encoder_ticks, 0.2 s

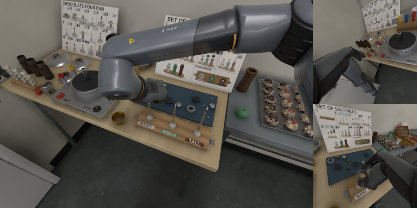R joints 106 34 -88 101 -106 101 -15, 489 23 1015, 37 17 -91, 34 -94 -4, 19, tips 17 19 124, 25 66 125, 6 44 66, -13 42 58. L joints 84 130 -78 117 -91 62 -141, 443 452 1108, 1 1 -100, -88 -47 -1, 96, tips 17 13 122, 29 -106 123, 6 -107 125, -18 -107 121. Torso joints 639. Base. Head 0 49. Camera 128 0 1391, 66 0 -75, 0 -100 0
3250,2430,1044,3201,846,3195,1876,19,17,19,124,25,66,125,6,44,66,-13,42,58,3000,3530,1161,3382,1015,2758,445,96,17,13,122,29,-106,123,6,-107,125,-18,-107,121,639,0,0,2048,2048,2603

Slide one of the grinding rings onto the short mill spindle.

3236,2422,1031,3197,831,3183,1884,4,19,25,123,25,61,124,6,44,67,-14,42,60,3000,3529,1162,3381,1015,2758,446,96,17,13,122,29,-106,123,6,-107,125,-18,-107,121,639,0,0,2048,2048,2603
